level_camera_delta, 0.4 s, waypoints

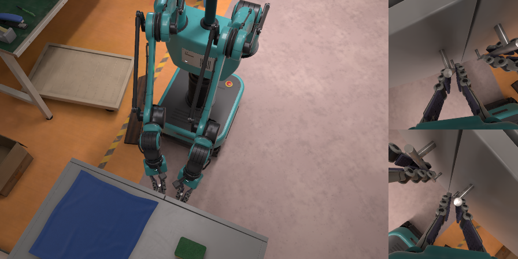R -94 1299 420, 11 90 -42, -97 0 -25, 11. L -5 1302 385, -23 90 -36, -84 0 55, 11. Camera 1988, 3 88 48, 100 -3 0

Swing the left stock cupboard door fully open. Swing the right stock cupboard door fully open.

R508500553499477500489 L529500545502508499489
